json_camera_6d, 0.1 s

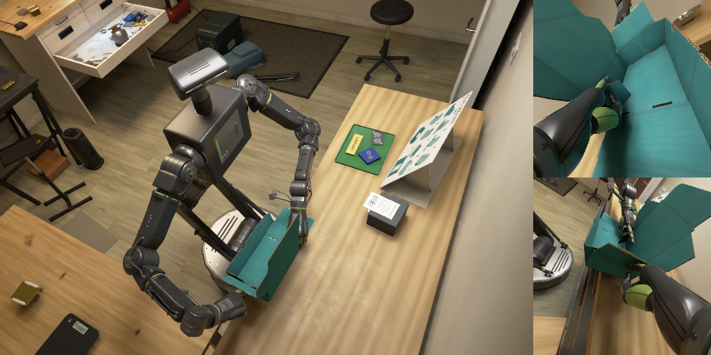R -104 432 1197, 13 57 81, 74 -60 30, 0, tips 31 83 87, 26 124 114, 5 40 64, -10 38 59, -22 38 54. L 100 264 1404, 2 86 51, 14 -51 85, 0, tips 29 -84 80, 29 -150 88, 5 -40 64, -10 -38 58, -22 -38 54. Base. Camera 2138, -11 -60 -79
{"right": {"position": [-0.104, 0.432, 1.197], "rotation": [-0.664, -0.554, 0.502, 0.736, -0.605, 0.305], "gripper": 0.000, "thumb": [0.031, 0.083, 0.087], "index": [0.026, 0.124, 0.114], "middle": [0.005, 0.040, 0.064], "ring": [-0.010, 0.038, 0.059], "little": [-0.022, 0.038, 0.054]}, "left": {"position": [0.100, 0.264, 1.404], "rotation": [-0.990, -0.052, 0.131, 0.139, -0.512, 0.848], "gripper": 0.000, "thumb": [0.029, -0.084, 0.080], "index": [0.029, -0.150, 0.088], "middle": [0.005, -0.040, 0.064], "ring": [-0.010, -0.038, 0.058], "little": [-0.022, -0.038, 0.054]}, "base": [0.000, 0.000, 0.000]}

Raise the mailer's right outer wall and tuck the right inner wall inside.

{"right": {"position": [-0.087, 0.417, 1.223], "rotation": [-0.674, -0.547, 0.496, 0.726, -0.614, 0.310], "gripper": 0.000, "thumb": [0.031, 0.083, 0.087], "index": [0.037, 0.137, 0.103], "middle": [0.006, 0.040, 0.064], "ring": [-0.010, 0.037, 0.059], "little": [-0.021, 0.038, 0.054]}, "left": {"position": [0.098, 0.274, 1.415], "rotation": [-0.986, -0.046, 0.159, 0.156, -0.582, 0.798], "gripper": 0.000, "thumb": [0.029, -0.085, 0.080], "index": [0.018, -0.142, 0.098], "middle": [0.005, -0.040, 0.063], "ring": [-0.009, -0.038, 0.058], "little": [-0.022, -0.038, 0.054]}, "base": [0.000, 0.000, 0.000]}
